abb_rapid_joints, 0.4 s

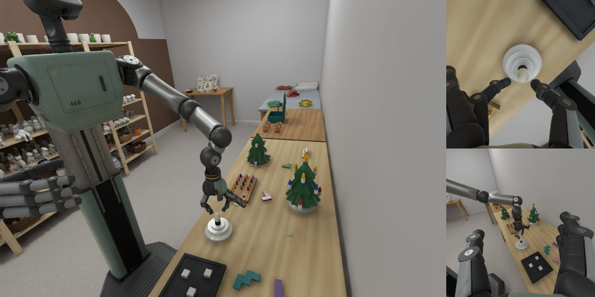R joints 21 63 -7 94 -63 50 132, 534 -281 492, 22 97 -11, 97 -23 -3, 126, tips 0 -75 145, 23 74 147, 0 74 147, -23 74 147. L joints 54 15 -59 56 -83 -39 164, 589 118 119, 1 -1 -100, -71 -71 0, 34, tips 0 27 145, 23 -102 129, 0 -25 147, -23 -100 132. Torso joints 925. Base. Camera 1010 -387 688, -53 73 -42, 83 55 -9
T_ROB_R: MoveAbsJ [20.8,63.5,-6.6,94.1,-63.1,50.0,132.3], vmax, fine, tool0;
T_ROB_R: g_MoveTo 126.1;
T_ROB_R: Set_thumb [0.0,-75.3,145.1];
T_ROB_R: Set_index [23.0,73.6,146.7];
T_ROB_R: Set_middle [0.0,73.6,146.7];
T_ROB_R: Set_ring [-23.0,73.6,146.7];
T_ROB_L: MoveAbsJ [54.4,14.7,-58.8,55.9,-83.2,-38.8,163.6], vmax, fine, tool0;
T_ROB_L: g_MoveTo 33.9;
T_ROB_L: Set_thumb [0.0,26.9,145.1];
T_ROB_L: Set_index [23.0,-102.3,129.2];
T_ROB_L: Set_middle [0.0,-24.7,146.8];
T_ROB_L: Set_ring [-23.0,-99.7,131.7];
Set_torso [925.2];
Set_base [0.0,0.0,0.0];

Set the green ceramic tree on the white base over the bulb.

T_ROB_R: MoveAbsJ [20.7,63.4,-6.4,94.3,-63.1,49.8,132.6], vmax, fine, tool0;
T_ROB_L: MoveAbsJ [62.0,25.7,-69.4,67.8,-83.1,-25.4,173.2], vmax, fine, tool0;
T_ROB_L: Set_thumb [0.0,26.8,145.1];
T_ROB_L: Set_index [23.0,-101.8,129.7];
T_ROB_L: Set_middle [0.0,-24.6,146.9];
T_ROB_L: Set_ring [-23.0,-103.7,127.8];
Set_base [0.0,-0.2,0.0];
